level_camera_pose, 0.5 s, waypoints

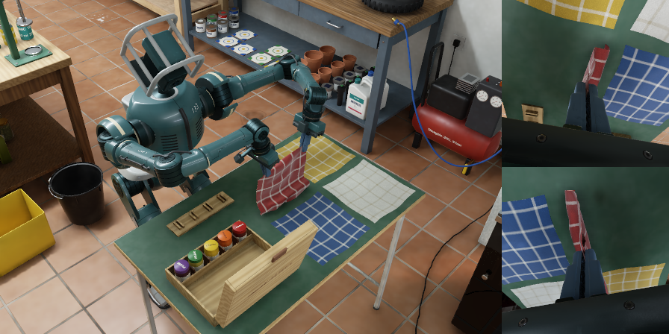R 52 1159 1319, 17 97 15, -68 1 73, 2. L 190 1161 1458, -17 97 -16, 69 0 -73, 2. Base. Camera 1333, 0 65 76, 100 0 0
R513790580517597515432501573002 L547790614483597484569500427002 B500500500

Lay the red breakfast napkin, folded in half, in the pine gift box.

R495814600516598515432500573004 L529814634483597484568500427000
